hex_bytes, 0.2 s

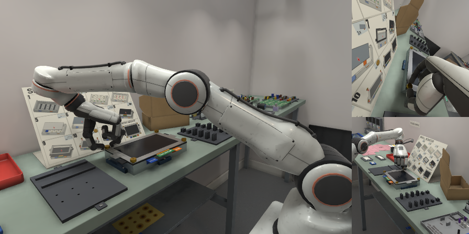R -253 297 706, 4 100 2, 85 -5 52, 7, tips 21 46 155, 26 85 157, 9 64 89, -14 61 80, -32 59 73. Base. Camera 339, 0 25 97, 100 2 0

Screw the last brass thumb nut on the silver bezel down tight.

800800800800800800E5480D7C68007E68598008007E586D8027E48488057E3857800800800
